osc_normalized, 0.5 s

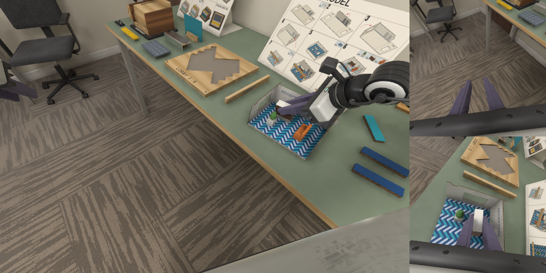R 498 -381 53, 64 16 -75, 50 -83 25, 21. L 648 338 140, 64 2 -77, 3 -100 0, 32. Base. Camera 143 -20 450, 61 -17 -78, -26 -96 0

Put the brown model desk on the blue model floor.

[0.013, 0.020, -0.067, 0.055, 0.020, 0.000, 0.99, 0.000, 0.000, 0.000, 0.000, 0.000, 0.000, 0.50, 0.000, 0.000, 0.000]
